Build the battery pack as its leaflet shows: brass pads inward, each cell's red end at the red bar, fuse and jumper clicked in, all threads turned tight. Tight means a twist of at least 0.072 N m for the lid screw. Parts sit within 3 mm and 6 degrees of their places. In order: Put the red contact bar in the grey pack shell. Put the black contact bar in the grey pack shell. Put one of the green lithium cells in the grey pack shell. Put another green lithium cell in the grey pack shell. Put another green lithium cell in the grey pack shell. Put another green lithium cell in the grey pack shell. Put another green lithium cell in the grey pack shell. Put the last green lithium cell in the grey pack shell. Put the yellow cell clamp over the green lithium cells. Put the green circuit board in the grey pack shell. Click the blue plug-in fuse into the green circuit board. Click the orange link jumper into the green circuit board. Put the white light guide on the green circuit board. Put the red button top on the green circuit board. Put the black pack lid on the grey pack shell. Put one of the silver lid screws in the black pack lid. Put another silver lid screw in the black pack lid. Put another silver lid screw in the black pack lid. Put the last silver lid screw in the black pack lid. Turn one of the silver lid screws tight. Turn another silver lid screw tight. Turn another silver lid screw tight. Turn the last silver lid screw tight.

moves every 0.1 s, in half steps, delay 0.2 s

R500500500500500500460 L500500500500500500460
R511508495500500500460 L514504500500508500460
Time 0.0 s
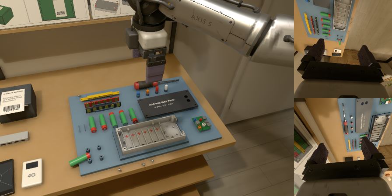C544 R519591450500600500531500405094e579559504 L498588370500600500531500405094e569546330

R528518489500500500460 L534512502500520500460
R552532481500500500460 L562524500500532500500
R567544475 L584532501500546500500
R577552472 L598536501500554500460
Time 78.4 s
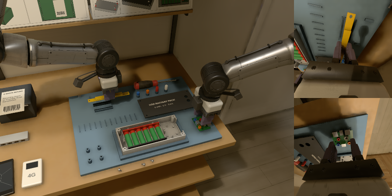C544 R550658390500600500530500405039e619568394 L473654405500600500469500595013e400580376

L572500420
L573500417
L572500420
L564506430
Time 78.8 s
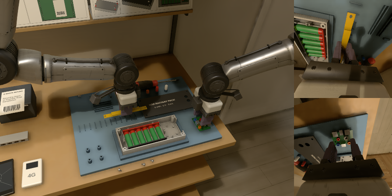C544 R550658390500600500530500405039e619568394 L487654389500600500469500595013e411585367

L553510442
L534510461
L521508477
L510506489
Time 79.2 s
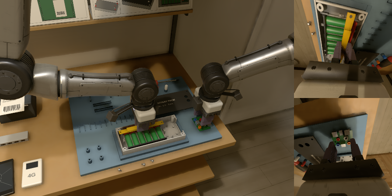C544 R550658390500600500530500405039e619568394 L499656375500600500469500595013e421587360

hold
hold
hold
hold
L498508501
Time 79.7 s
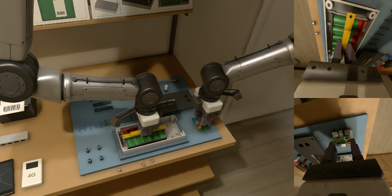C544 R550658390500600500530500405039e619568394 L499657374500600500469500595013e422587360

L498516501e501502509
L500516500
L500512500
L500510500
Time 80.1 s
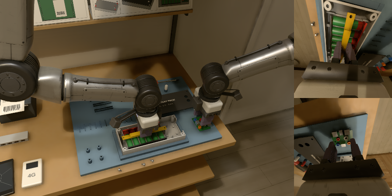C544 R550658390500600500530500405039e619568394 L499659375500600500469500595013e423588361

L500508500
L500504500
L500502500
hold
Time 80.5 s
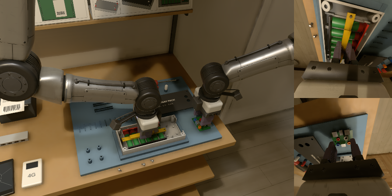C544 R550658390500600500530500405039e619568394 L499661374500600500469500595013e423588361

hold
L500500500500500500511
hold
hold
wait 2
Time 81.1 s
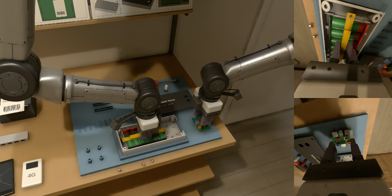C544 R550658390500600500530500405039e619568394 L499661374500600500469500595024e423588361

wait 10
R498512501500500500484
R498524501
R498524501
R500516500
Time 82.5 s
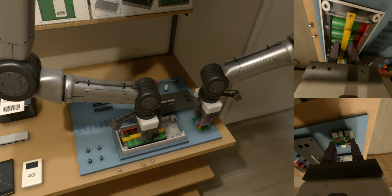C544 R550661390500600500530500405039e618569394 L499661374500600500469500595024e423588361

R503508501
hold
R500500500
R500500500500500500476
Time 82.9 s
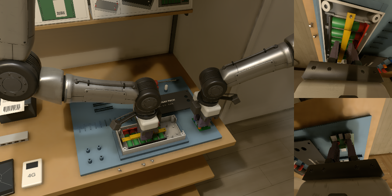C544 R550663391500600500530500405023e617570394 L499661374500600500469500595024e423588361

hold
R500500500
hold
hold
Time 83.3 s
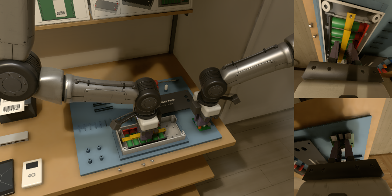C544 R550663391500600500530500405013e617570394 L499661374500600500469500595024e423588361

hold
R500490500 L500476500
R500476500 L497454502500500500540
R500464500 L480460506500500500540
R497460499 L458480516500500500540
R477468494 L429494527501500502540
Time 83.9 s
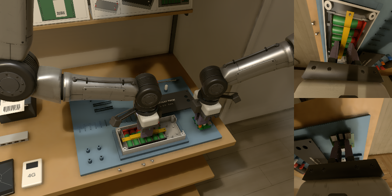C544 R550659390500600500530500405013e619568394 L499655375500600500469500595024e420587360

R454482484 L409498533500500500540
R424494475 L400500534500500500536e418466520
R407500470 L399500535
R412504471500498500500 L400500536
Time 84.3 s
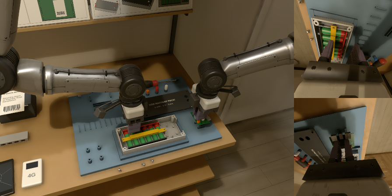C544 R543654388500600500530500405013e614571390 L482653381500600500469500595060e404581363

R427508476 L403500534
R450510485 L417502530
R470510491 L431502526
R490506495 L454500518
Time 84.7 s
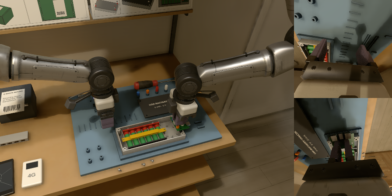C544 R524655383500600500531500405013e600578384 L459653390500600500469500595082e389572366

L473500510500502500500
L489500505
R500500500 L497500502
L500500500
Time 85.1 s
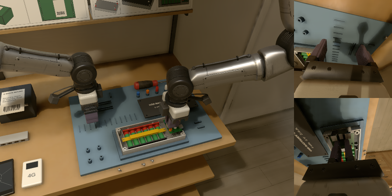C544 R522656382500600500531500405013e598579384 L452653392500600500470500595082e385568366

hold
hold
R500508500
R502516499
R500516500500502500500
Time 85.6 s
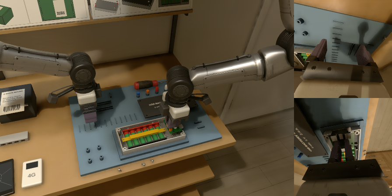C544 R522656382500600500531500405013e598579384 L452653392500600500470500595082e385568366

R500516500
R497514499
R497510499
R497508499
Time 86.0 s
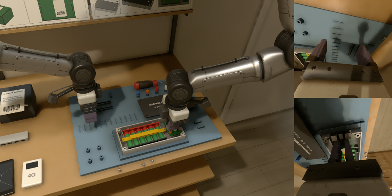C544 R523660382500600500530500405013e596580384 L452653392500600500470500595082e385568366

R500508500
R500508500
R500508500
hold
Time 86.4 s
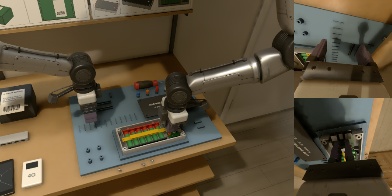C544 R522662382500600500530500405013e596580384 L452653392500600500470500595082e385568366

hold
hold
R500500500498500501510
R500500500500500500506
hold
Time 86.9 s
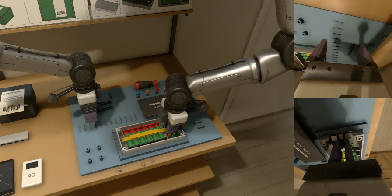C544 R522663382500600500530500405013e595580384 L452653392500600500470500595082e385568366

hold
hold
hold
hold
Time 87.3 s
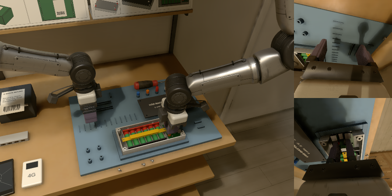C544 R522663382500600500530500405019e595580384 L452653392500600500470500595082e385568366

hold
R500478500
R499458503500500500508e515494505
R490464518
R477480541
R460492567
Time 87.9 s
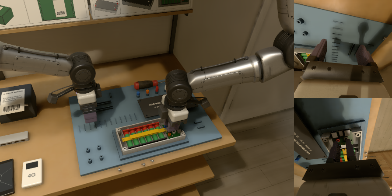C544 R522657382500600500530500405019e597580385 L452653392500600500470500595082e385568366

R450498585
R445500595
R445500595
R445500592
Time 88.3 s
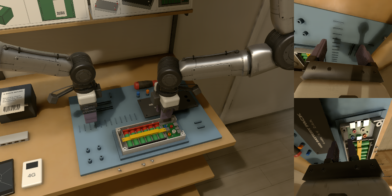C544 R511655401500600500530500405027e589585393 L452653392500600500470500595082e385568366

R447500591
R455506581
R462512567
R473512543
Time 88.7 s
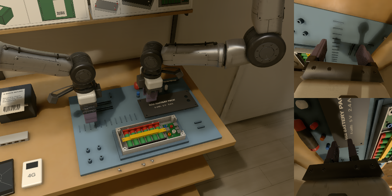C544 R501656421500600500530500405027e578590404 L452653393500600500470500595082e385568366

R484510527
R493506512
hold
hold
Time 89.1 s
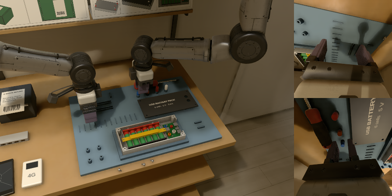C544 R497658427500600500530500405027e573591409 L452653392500600500470500595082e385568366

hold
hold
R500510500500500500494
R502520499
R502520499
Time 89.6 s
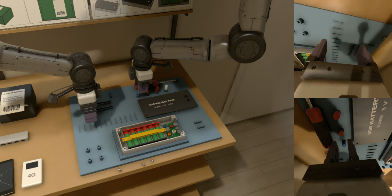C544 R497660427500600500530500405027e573591409 L452653392500600500470500595082e385568366

R500516500
hold
hold
R499500498498500501479
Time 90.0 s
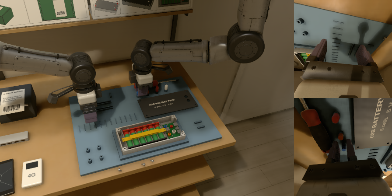C544 R497662427500600500530500405021e572591409 L452653392500600500470500595082e385568366

hold
hold
hold
hold
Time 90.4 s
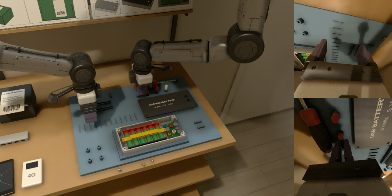C544 R496662427500600500530500405010e572591409 L452653392500600500470500595082e385568366

hold
R500488500
R500476500
R501464502
R503458498
R511466484
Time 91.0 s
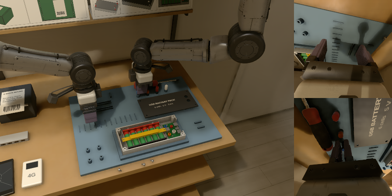C544 R497659427500600500530500405010e574591409 L452653392500600500470500595082e385568366

R521482463
R536492438
R548498424
R553500413
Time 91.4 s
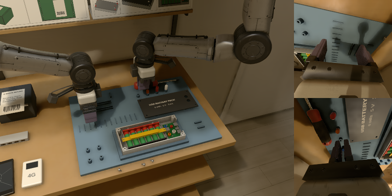C544 R500653422500600500530500405010e580590404 L451653392500600500470500595082e385568366

R553500413
R553500413
R552500414
R545502426
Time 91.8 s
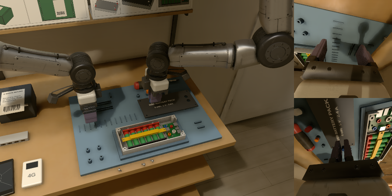C544 R513652400500600500530500405010e591584393 L452653392500600500470500595082e385568366

R537504440
R521512463
R511518481
R502514496
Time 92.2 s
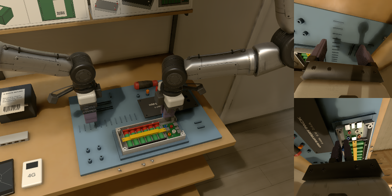C544 R520653387500600499530500405010e598580387 L452653392500600500470500595082e385568366

hold
hold
hold
hold
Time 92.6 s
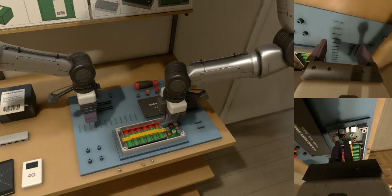C544 R521655386500600500530500405010e597580386 L452653392500600500470500595082e385568366

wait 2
R500512500
R500524500
R500522500
R500514500
R502512499
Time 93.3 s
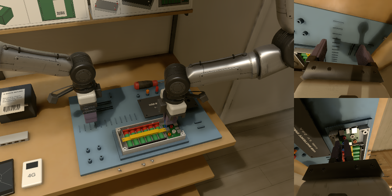C544 R521659386500600500530500405010e596581387 L452653392500600500470500595082e385568366

R500512500
R500514500501500497500
R500516500
hold
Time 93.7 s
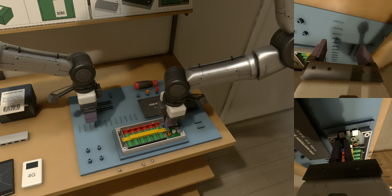C544 R521660386499600499530500405010e595581387 L452653392500600500470500595082e385568366

hold
hold
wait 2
R503504501
R503502501500500500510
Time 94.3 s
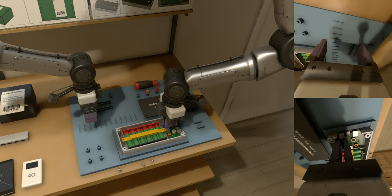C544 R521661386500600500530500405010e595581387 L452653392500600500470500595082e385568366

R503500501500500500505
hold
hold
hold
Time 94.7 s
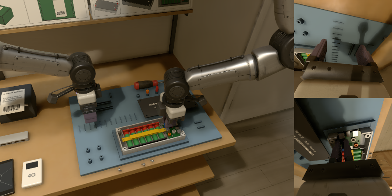C544 R521661386499600500530500405010e596581387 L452653392500600500470500595082e385568366

R500500500
hold
hold
R500484500
R499468503500500500512
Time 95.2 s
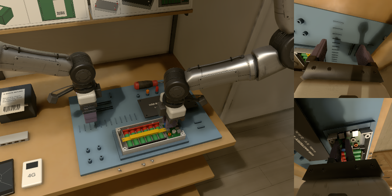C544 R521661386500600500530500405015e595581387 L452653392500600500470500595082e385568366

R495472518
R486484538
R476494566
R471498583
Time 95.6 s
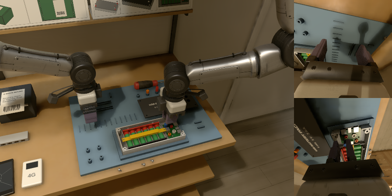C544 R520656390500600500530500405027e596581388 L452653392500600500470500595082e385568366

R467498593
R465498594
R467500593
R469502589
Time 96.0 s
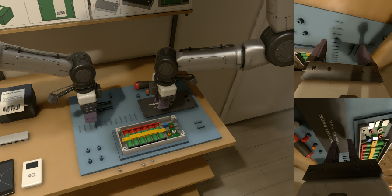C544 R513655410500600500530500405027e591586399 L452653392500600500470500595082e385568366

R473508577
R478512562
R485512543
R490510525
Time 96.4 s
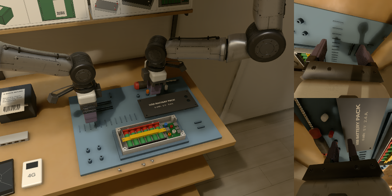C544 R507657427500600499530500405027e584589409 L452653392500600500470500595082e385568366

R497506509
hold
hold
hold
